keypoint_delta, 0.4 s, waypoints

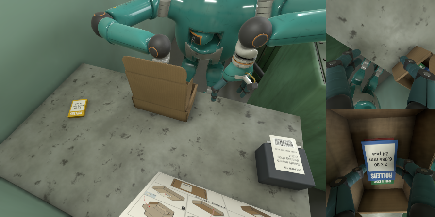R -27 530 450, -1 100 0, 34 0 94, 62, tips 0 -39 145, 12 40 146, -12 40 146. L 213 459 379, 0 100 0, -97 0 -23, 89, tips 0 54 145, 12 -53 147, -12 -53 147. Base. Camera 1378, -4 81 58, 100 5 0

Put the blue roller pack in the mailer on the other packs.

R501499500497500496500500505t500499500i500502500m500502500 L500501500495499499504499501t500500500i500500500m500500500 B500500500
